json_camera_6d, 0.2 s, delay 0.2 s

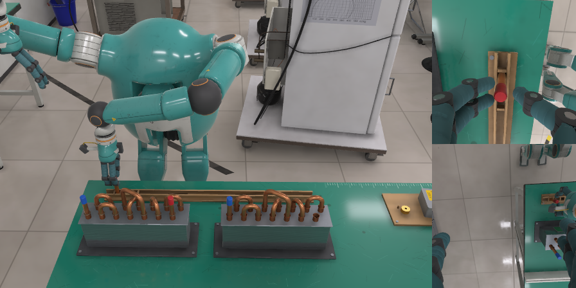R -539 -169 1125, 2 79 61, 100 1 -3, 126, tips 0 -75 146, 12 74 147, -12 74 147. L -314 104 1299, 2 79 61, 4 -61 79, 21, tips 0 19 145, 12 -19 146, -12 -19 146. Base. Camera 1748, -1 -79 -61
{"right": {"position": [-0.539, -0.169, 1.125], "rotation": [0.031, -0.611, 0.791, 0.999, 0.007, -0.034], "gripper": 0.126, "thumb": [0.000, -0.075, 0.146], "index": [0.012, 0.074, 0.147], "middle": [-0.012, 0.074, 0.147]}, "left": {"position": [-0.314, 0.104, 1.299], "rotation": [-0.999, -0.007, 0.042, 0.037, -0.607, 0.794], "gripper": 0.021, "thumb": [0.000, 0.019, 0.145], "index": [0.012, -0.019, 0.146], "middle": [-0.012, -0.019, 0.146]}, "base": [0.000, 0.000, 0.000]}

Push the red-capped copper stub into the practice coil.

{"right": {"position": [-0.539, -0.169, 1.124], "rotation": [0.030, -0.611, 0.791, 0.999, 0.006, -0.033], "gripper": 0.126, "thumb": [0.000, -0.075, 0.146], "index": [0.012, 0.074, 0.147], "middle": [-0.012, 0.074, 0.147]}, "left": {"position": [-0.314, 0.104, 1.299], "rotation": [-0.999, -0.007, 0.041, 0.037, -0.606, 0.794], "gripper": 0.012, "thumb": [0.000, 0.014, 0.145], "index": [0.012, -0.013, 0.146], "middle": [-0.012, -0.014, 0.146]}, "base": [0.000, 0.000, 0.000]}
